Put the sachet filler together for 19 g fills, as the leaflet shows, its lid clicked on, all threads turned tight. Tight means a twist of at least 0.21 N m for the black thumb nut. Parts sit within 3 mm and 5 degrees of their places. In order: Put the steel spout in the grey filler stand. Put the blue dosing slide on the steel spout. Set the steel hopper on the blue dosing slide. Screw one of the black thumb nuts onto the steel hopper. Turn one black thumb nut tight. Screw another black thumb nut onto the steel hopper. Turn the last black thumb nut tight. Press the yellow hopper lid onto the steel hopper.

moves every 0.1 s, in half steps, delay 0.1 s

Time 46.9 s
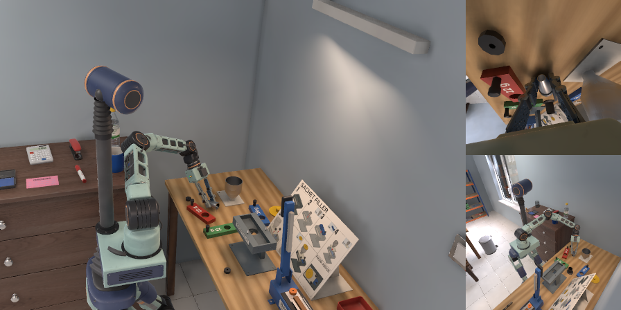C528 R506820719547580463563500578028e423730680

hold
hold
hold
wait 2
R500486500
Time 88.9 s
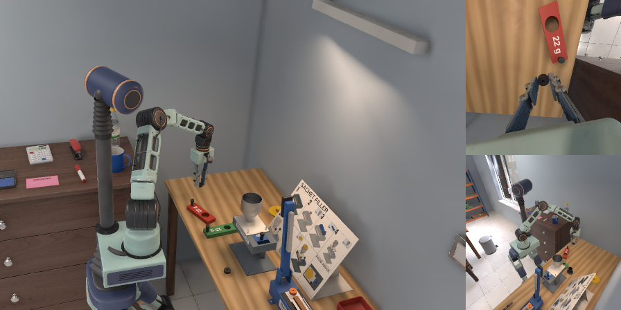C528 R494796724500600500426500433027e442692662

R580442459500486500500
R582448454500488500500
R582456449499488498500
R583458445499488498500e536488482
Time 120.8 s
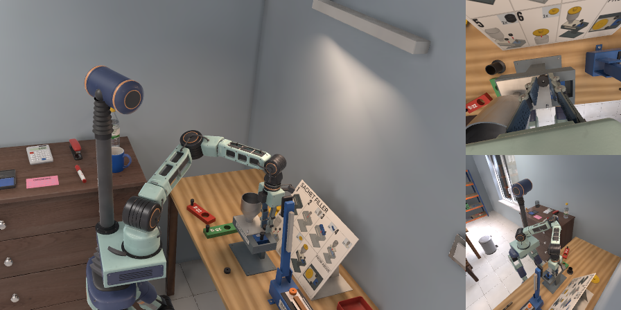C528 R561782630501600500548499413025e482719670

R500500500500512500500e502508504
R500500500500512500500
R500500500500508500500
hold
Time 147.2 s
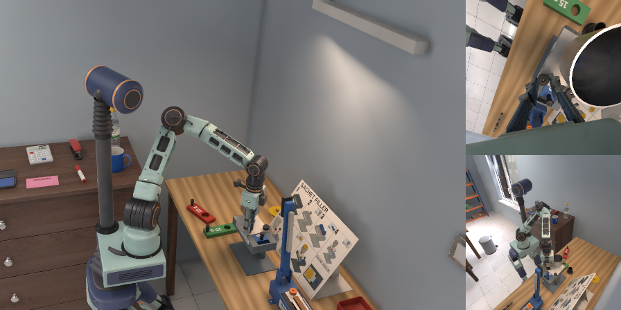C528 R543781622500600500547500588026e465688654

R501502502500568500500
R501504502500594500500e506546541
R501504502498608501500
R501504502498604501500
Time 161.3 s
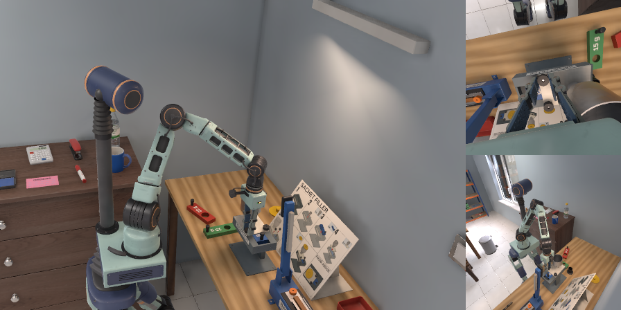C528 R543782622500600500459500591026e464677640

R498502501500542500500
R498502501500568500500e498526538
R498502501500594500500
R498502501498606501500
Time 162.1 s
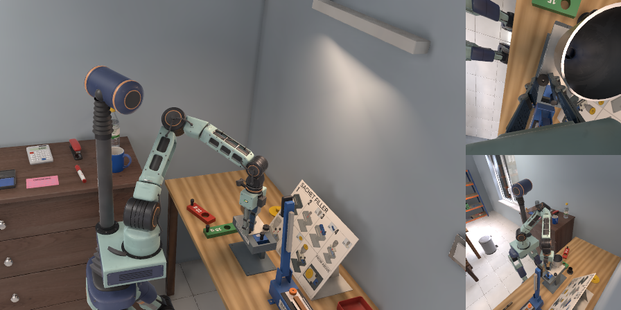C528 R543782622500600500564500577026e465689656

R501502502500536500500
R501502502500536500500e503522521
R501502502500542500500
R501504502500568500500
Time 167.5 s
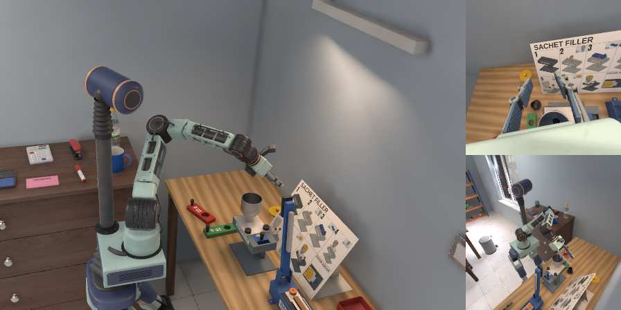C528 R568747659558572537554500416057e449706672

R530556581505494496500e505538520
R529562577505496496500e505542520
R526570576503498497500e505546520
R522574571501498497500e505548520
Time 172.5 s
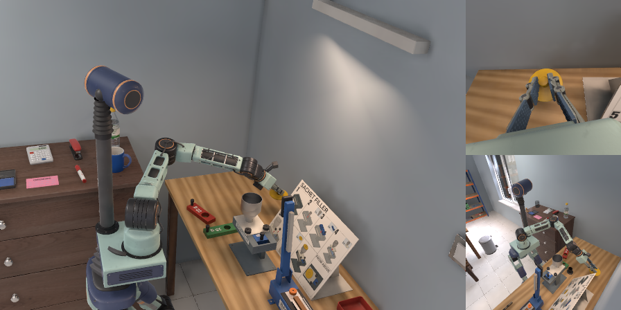C528 R582788710559567546562500421023e453735683

R472412462500494500500e481446487
R468416458500492500500e482446484
R464422450500490500500e483444481
R461430443500490500500e484444479
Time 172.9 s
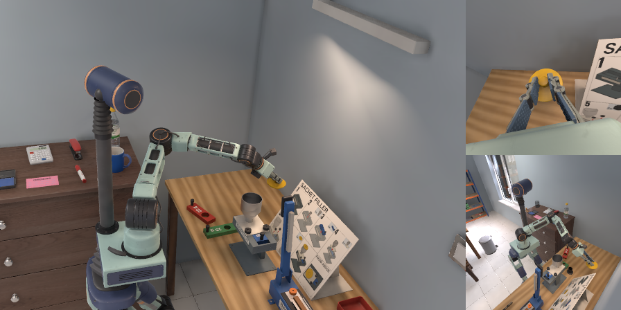C528 R575769702556566549566500425023e449723680

R458434438500488500500e485446476
R457444434498488501500e488450475
R455450430498486501500e490450474
R453456425500486500500e496450471
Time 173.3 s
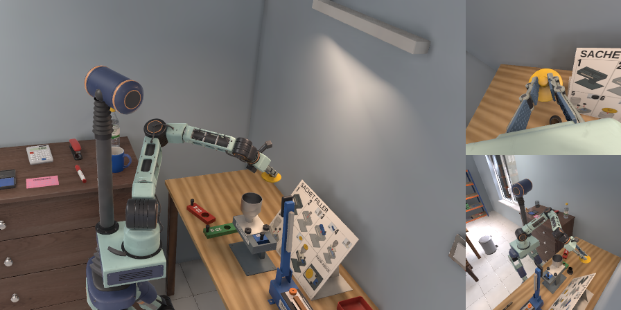C528 R566754688552566553571500430023e445711675

R455462420500484500500e502452471
R453470416498482501500e508452470
R455480415498482501500e516454467
R458488412498482501500e525454462
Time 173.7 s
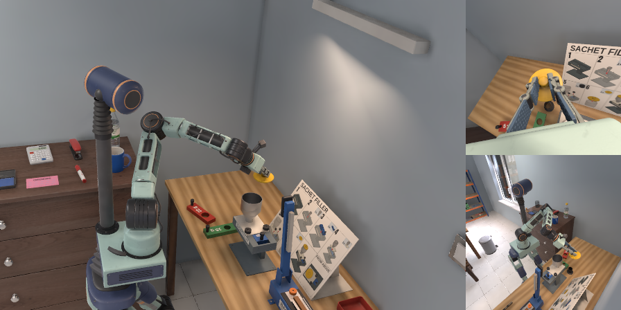C528 R555746671546566559579500439023e444701669

R461496410498480501500e536454459
R466506410500478500500e548454456
R475514417500478500500
R489520432498482501500
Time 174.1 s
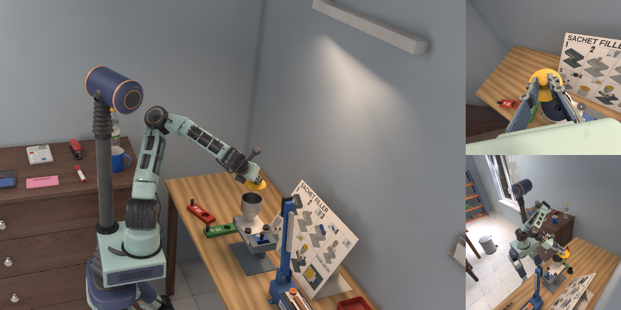C528 R546745652537566565587500451023e451690660

R501522453498488501500
R503514479498494501500
hold
hold
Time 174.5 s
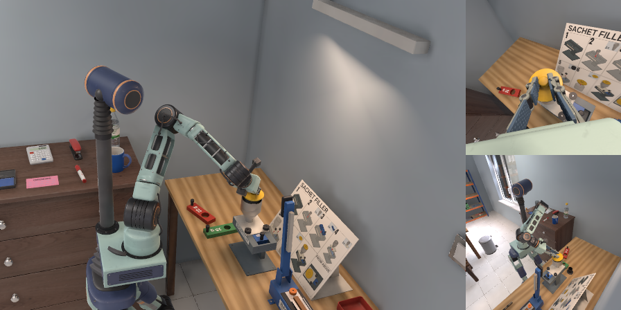C528 R545749641530566569592500460023e461685652

hold
hold
hold
hold
R498510501
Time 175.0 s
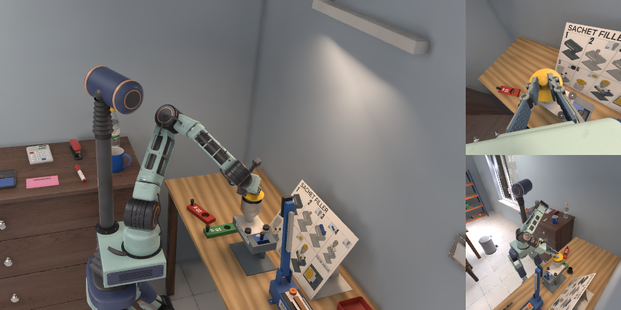C528 R545749641530567568592500460023e461685652

R495520504498500501500
R497520503
R499516503
R500514500
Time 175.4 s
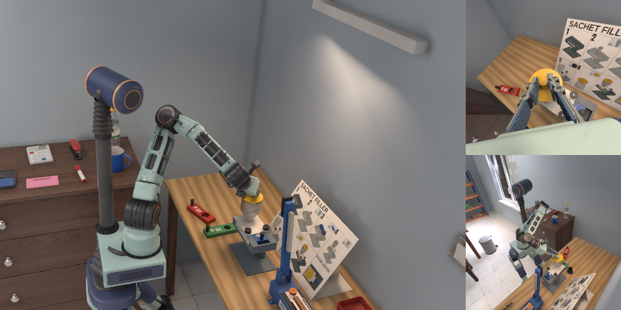C528 R544752642530567568592500460023e461686653

R500514500
R499516498
R500520500
R500520500
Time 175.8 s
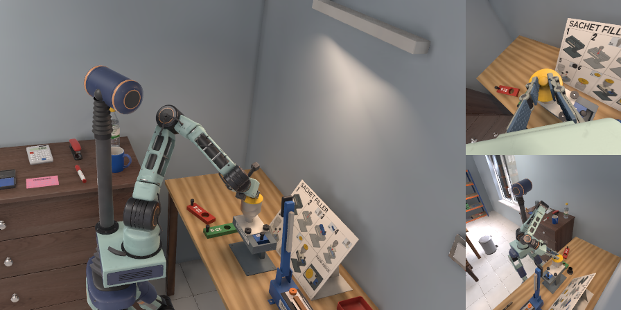C528 R544753642530566569592500460023e462685653

R500520500
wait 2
R500510500
R500504500
R499502498
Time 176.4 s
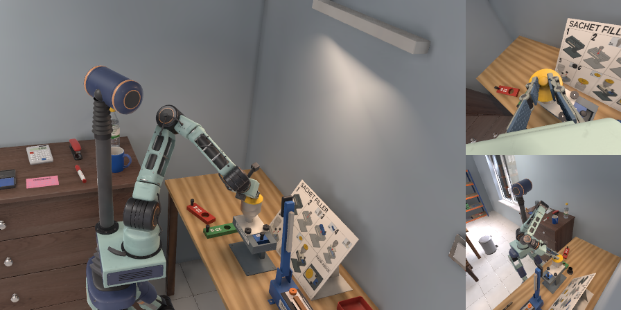C528 R544754642530566569592500460023e462685652

hold
hold
hold
R499500498
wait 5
R499498498
hold
hold
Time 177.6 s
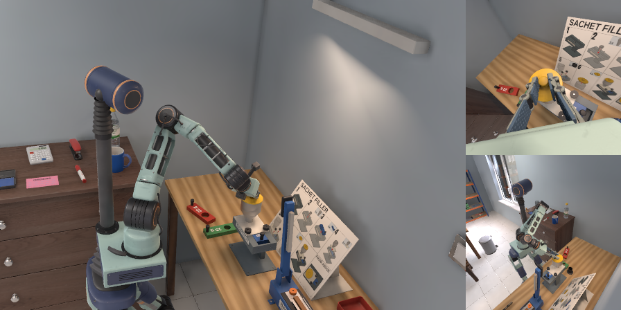C528 R544754642530567568592500460023e461686653

R499498498500500500522
hold
hold
hold
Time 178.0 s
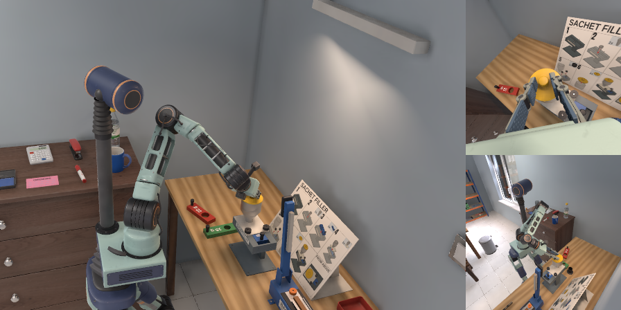C528 R544753641530567568592500460039e461685653

hold
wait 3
R499482489e502498499
R502462475e504492489
R519454465
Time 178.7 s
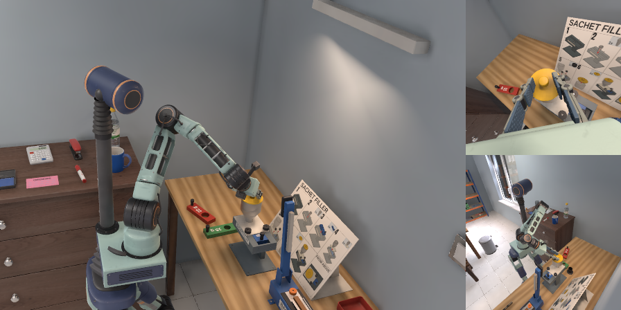C528 R544752641530567568592500460045e461685653

R540452462e525468449
R554452460e528458432
R557454461
R549462467
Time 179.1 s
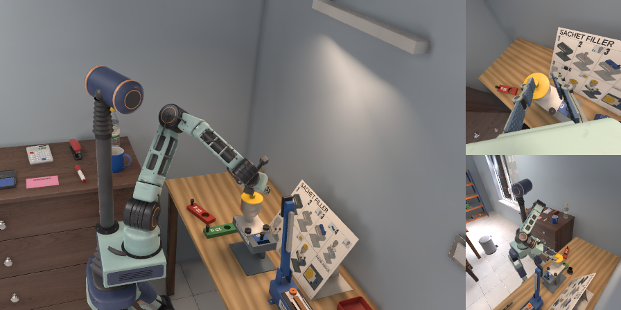C528 R551742632529568568592500460045e466679643

R534474478
R517486490501500497500
R507496497
hold
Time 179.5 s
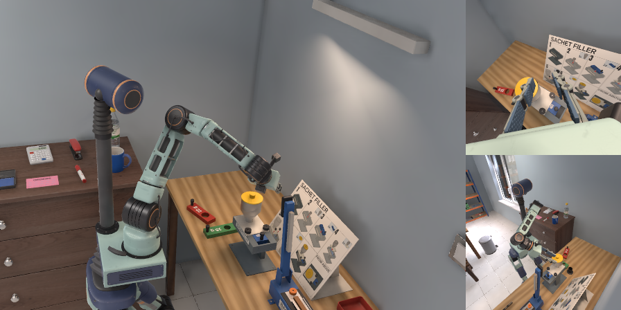C528 R559735627529567568592500460045e472677636

hold
hold
hold
hold
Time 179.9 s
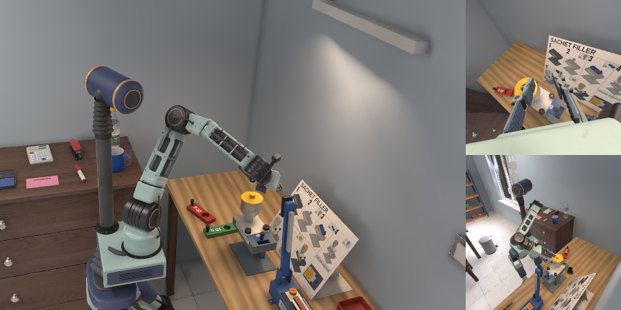C528 R559735627530567568592500460045e472677636

hold
hold
hold
hold
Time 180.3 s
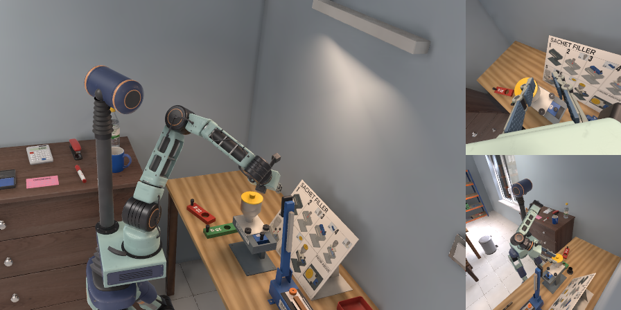C528 R559735627530567568592500460045e472677636

done
